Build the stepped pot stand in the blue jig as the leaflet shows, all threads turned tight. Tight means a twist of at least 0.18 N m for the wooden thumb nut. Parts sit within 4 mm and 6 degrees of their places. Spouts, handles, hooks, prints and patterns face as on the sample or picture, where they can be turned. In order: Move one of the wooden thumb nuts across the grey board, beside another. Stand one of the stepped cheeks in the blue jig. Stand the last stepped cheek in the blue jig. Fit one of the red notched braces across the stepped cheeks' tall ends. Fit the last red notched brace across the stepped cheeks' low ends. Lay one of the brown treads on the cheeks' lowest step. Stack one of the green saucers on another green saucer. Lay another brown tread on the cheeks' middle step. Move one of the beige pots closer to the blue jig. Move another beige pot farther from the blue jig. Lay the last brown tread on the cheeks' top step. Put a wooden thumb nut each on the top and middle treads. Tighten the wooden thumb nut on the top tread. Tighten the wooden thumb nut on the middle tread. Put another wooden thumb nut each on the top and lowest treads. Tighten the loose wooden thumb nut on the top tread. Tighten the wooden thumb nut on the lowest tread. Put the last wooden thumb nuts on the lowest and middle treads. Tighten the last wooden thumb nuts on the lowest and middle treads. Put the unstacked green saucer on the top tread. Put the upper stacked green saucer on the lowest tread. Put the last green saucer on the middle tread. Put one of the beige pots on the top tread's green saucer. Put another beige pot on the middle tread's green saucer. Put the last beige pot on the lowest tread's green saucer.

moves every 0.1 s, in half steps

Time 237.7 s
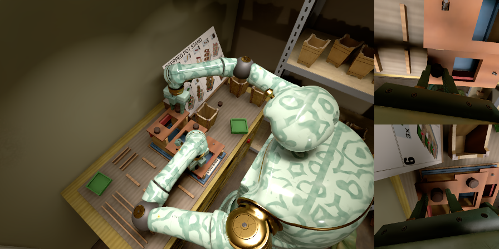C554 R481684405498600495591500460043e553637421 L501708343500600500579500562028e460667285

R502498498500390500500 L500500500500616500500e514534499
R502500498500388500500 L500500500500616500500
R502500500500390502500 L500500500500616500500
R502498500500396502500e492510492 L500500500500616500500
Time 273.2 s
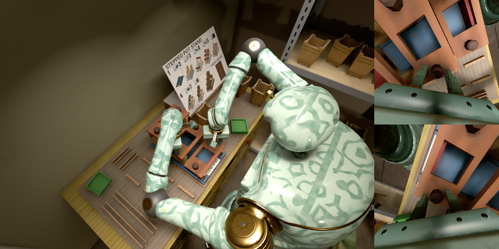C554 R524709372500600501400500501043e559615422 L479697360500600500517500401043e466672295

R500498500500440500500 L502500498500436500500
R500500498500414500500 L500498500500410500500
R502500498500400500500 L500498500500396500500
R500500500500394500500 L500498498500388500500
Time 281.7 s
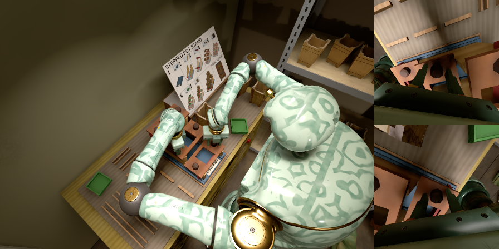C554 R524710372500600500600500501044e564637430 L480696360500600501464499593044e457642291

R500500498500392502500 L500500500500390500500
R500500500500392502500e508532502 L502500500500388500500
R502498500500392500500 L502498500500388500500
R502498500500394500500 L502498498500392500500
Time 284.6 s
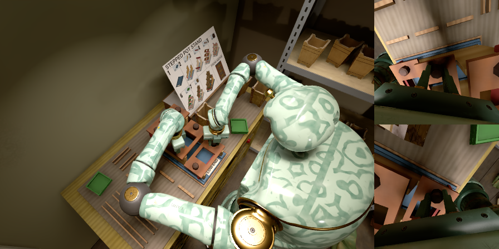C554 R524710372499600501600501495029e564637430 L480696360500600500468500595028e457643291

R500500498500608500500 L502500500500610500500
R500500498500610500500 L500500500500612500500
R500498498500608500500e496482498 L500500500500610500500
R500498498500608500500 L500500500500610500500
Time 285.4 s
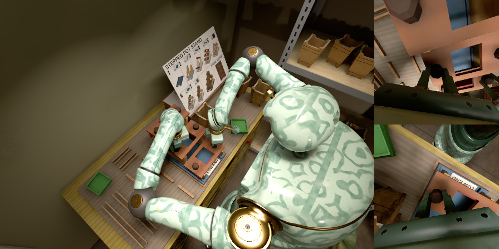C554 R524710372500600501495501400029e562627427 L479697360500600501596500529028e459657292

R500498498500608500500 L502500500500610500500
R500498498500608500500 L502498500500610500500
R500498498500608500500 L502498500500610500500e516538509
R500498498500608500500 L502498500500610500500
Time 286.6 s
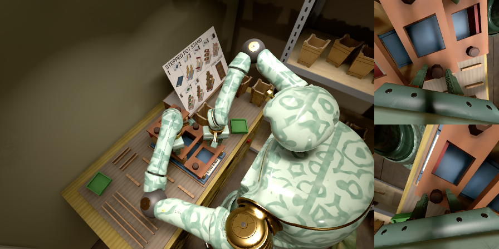C554 R524710372500600500400500497044e559616422 L479697360500600500534500406043e465670294

hold
R500500500500472500500 L502498498500470500500
R500500500500440500500 L500500500500440500500
R502500500500414500500 L500500500500414500500e490480495
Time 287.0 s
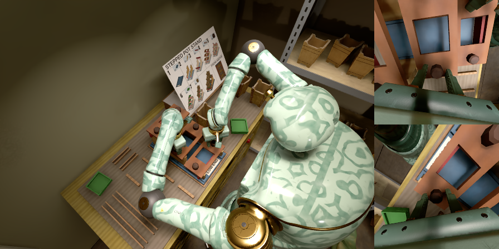C554 R524710372500600500405500468044e559618423 L479697360500600500560500420043e464668294

R502500500500400500500 L502498500500398500500
R500498500500396500500 L502498498500394500500
R500498500500394500500 L500498498500392500500e486470493
R500500500500392500500 L500498500500390500500
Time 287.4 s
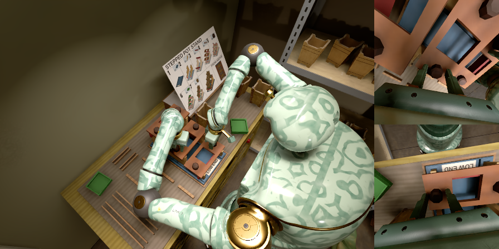C554 R524710372500600500445500416044e561623426 L480697360500600500597500475043e461661293

R502500500500394500500 L500500500500390500500
R502500500500394500500 L500500500502390500500
R502500498500392500500 L502498498502392500500
R500500498500392500500 L502498498500392500500
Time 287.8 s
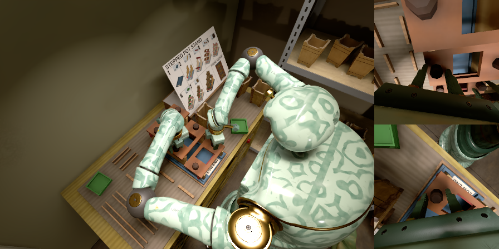C554 R524710372500600500530500405044e562629428 L480697360500600501580499561043e458654292

R500498500500394500500 L500498500500392500500e494472500
R500498500500392500500 L500498500500388500500
R502500500500392500500 L500498498500390500500
R502500500500392502500 L502498498500390500500
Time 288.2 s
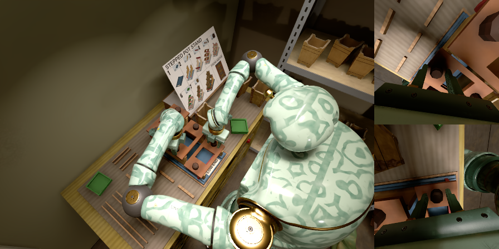C554 R524710372500600501589500454044e563634429 L479697360500600501511499599043e457647291

R500500498500392502500 L502498500500390500500
R500500498500392500500e508532506 L502498500500392500500
R500500500500392500500 L500500498500392500500
R502498500500394500500 L500500498500390500500
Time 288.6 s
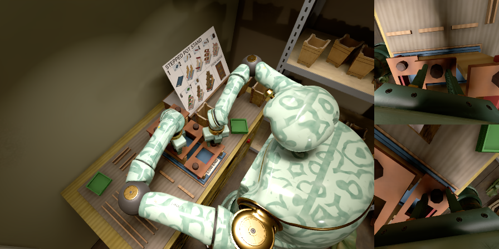C554 R524710372500600500595500530044e565640430 L479697360500600501437499577043e457640291

R502498500500394500500 L502498500500390500500
R500500500500392500500 L502498500500390500500e502474502
R500500500500396500500 L500498500500394500500
R500500498500412502500 L500498500500410500500
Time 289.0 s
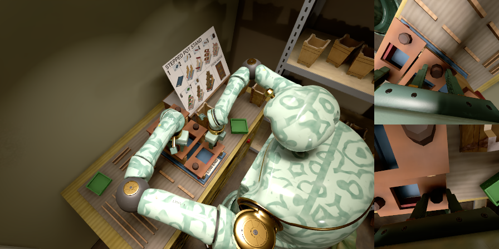C554 R524710372500600500556500583044e566645430 L479696360500600501402500519043e457634292

R502500498500432502500 L502500500500432500500
R502500500500462500500 L502500498500464500500
R500498500 L500498498500488500500
hold
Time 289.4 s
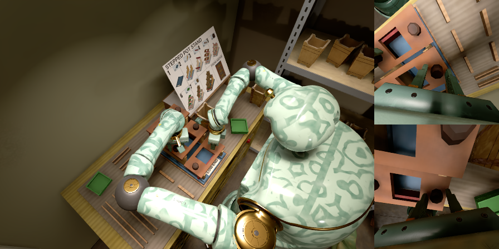C554 R524710372500600500526500597044e567647430 L480696360500600500401500487043e457631292

hold
hold
R502500498500500500477 L500500500502500500477
R500498498
L500498498
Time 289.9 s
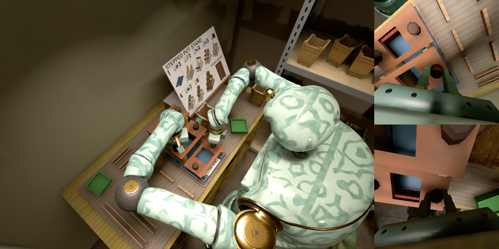C554 R524710372500600500526500596029e566647430 L479696360500600501401500487029e457631292

R500498498500506500500 L500498498500504500500
R500498498500530500500 L500498498500528500500
R500498498500558500500 L500498498500558500500
R500498498500584500500 L500498498500584500500
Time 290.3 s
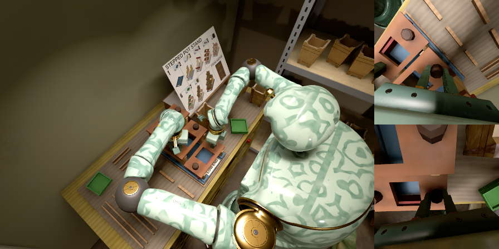C554 R524710372500600500553500585029e566645430 L479697360500600501401500516029e457633291

R500498498502600500500 L500498498500600500500
R500498498502606500500 L500498498500606500500
R500498498500608500500e494480498 L500498498500608500500
R500498498500610500500 L500498498500608500500
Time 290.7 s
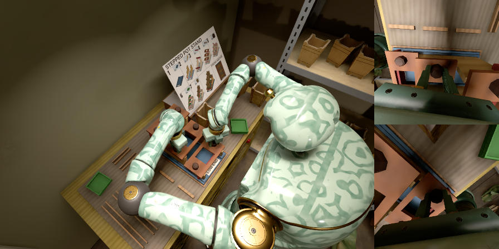C554 R524710372500600501597500523029e565640430 L480697360500600501440499580029e457639291

R500498498500610500500 L500498500500608500500
R500498498500610500500 L500498500500608500500
R500498498500608500500 L500498500500608500500
R500498498500608500500 L500498500500608500500
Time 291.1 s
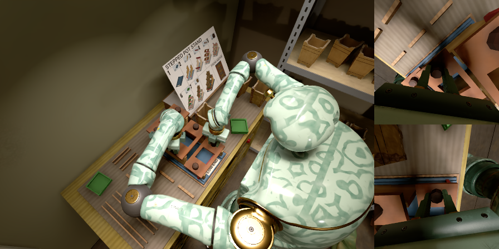C554 R524710372500600501589501455029e563635429 L480697360501600501505499600029e457645291

R500498498500610500500 L500498500500608500500e506538502
R500498498500610500500 L500498500500606500500
R500500498500610500500 L500498500500608500500
R502500498500610500500 L500498500500610500500
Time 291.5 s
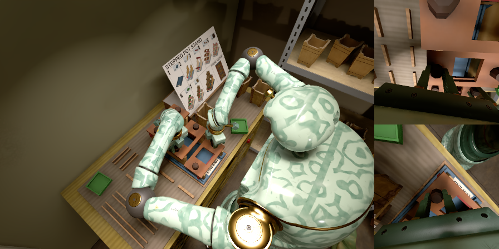C554 R524710372500600500530501405029e562629428 L479697360501600500574499567029e458653291

R502500498500610500500e494480492 L500500500500610500500
R502500498500610500500 L502500500500608500500
R502500498500610500500 L502498500500608500500
R500500498500610500500 L502498500500610500500e512538507
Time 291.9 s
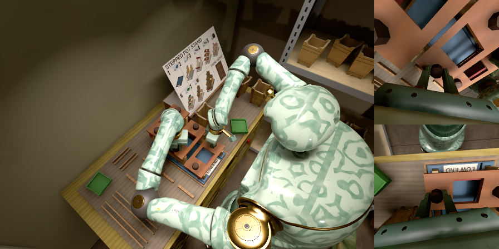C554 R524710372500600501444500417029e561624426 L479697360500600500599500484029e460659292

R500500498500606500500 L502498500502608500500
R500500498500590500500 L502498500502608500500
R500498498500570500500 L502498500500606500500
R500498498500540500500 L502500500500588500500
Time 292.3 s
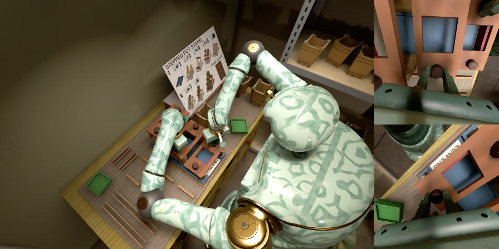C554 R524710372500600501408500462029e560619424 L479697360500600500560500420029e463666293

R500498500500516500514 L502500500500568500500
L502500500500538500500e510516505
L502500500500516500500
hold
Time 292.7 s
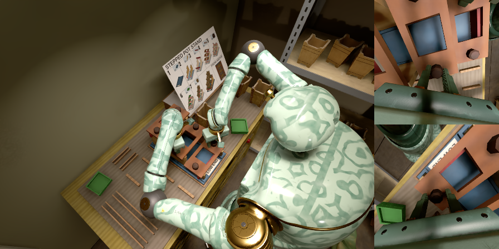C554 R524710372500600500406500465043e560618423 L479697360500600501540500408029e465669294

L500500500500502500515
hold
hold
hold
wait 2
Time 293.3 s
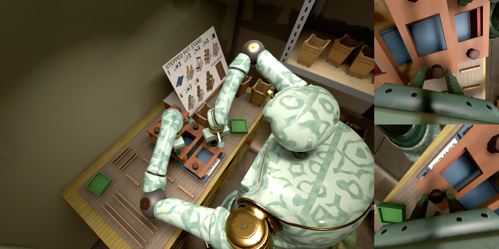C554 R524710372500600501406500465043e560618423 L479697360500600500540500408044e465669294

R500486498 L502486498
R502472500 L502470498
R510456508498502500500 L500446498
R523450519498506500540 L500426500500500500540
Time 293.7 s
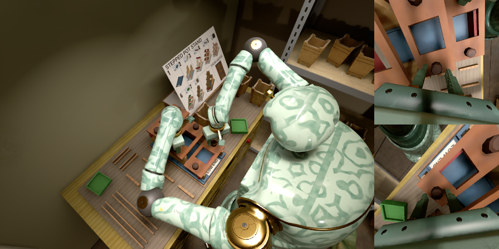C554 R524705373500600500406500465043e562615424 L479691360500600501539500408044e462664295

R548466540496512500540 L490414497500496500540
R569492560494518500540 L474418491500490500540
R579510568492522500531 L443458481502468502534
R579516570494524498500e620530550 L415504472504448504500
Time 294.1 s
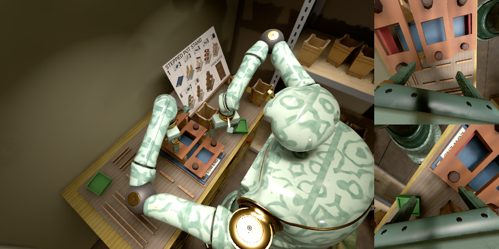C554 R535701382499600497403498475103e581613433 L476676359500600501545501410100e458649292

R579518570494526498500 L400534465506432506500e489534445
R579520570494524498500e637548529 L400540465506428506500
R579522568492524498500e645568517 L402540467508426506500e497520474
R575524566494522496500e640580503 L402540467510426506500e502536456
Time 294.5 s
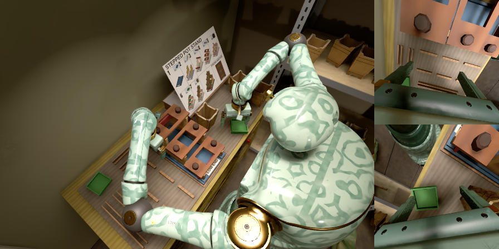C554 R551705397499600491400498492110e611624440 L455683352495600504581506442110e456655282

R559530553496518496500e605570491 L402542465512426507500
R540534536498512498500e565540489 L402544465512426505500
R523528521e532516494 L398542465512426505500
R510516508e510506499 L400542467514426503500
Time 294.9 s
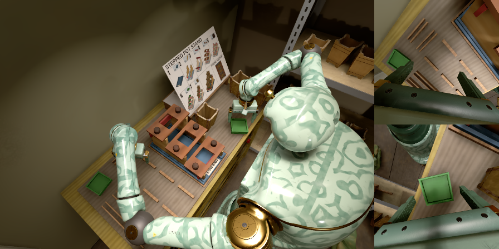C554 R562712407499599488400499504110e627634438 L431693344489599507599511501110e457663275

Re496502500 L401538469514426503500
R500502500 L402540467516426503500
L402540467516428503500
R500500500 L402542467516428503500
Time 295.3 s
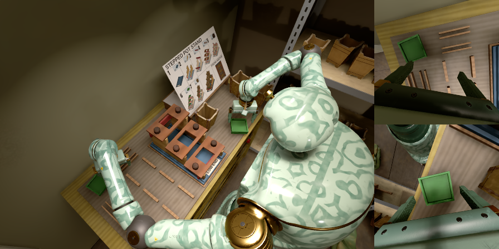C554 R562713407499599488400499504110e627634438 L410701337484598511585508552110e458666273

L403542469518428503500
L411544471518436503500
L429544476514454503500
L453542484508474502500
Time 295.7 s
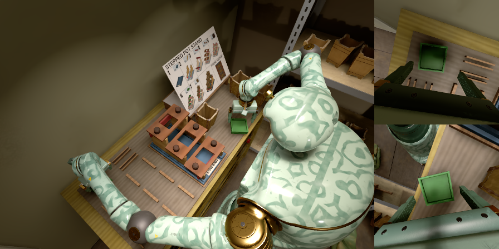C554 R562713407499599488400499504110e627634438 L392710331479597513553500585110e458666277

L474530493504488502500
L490516499
L500506502
hold
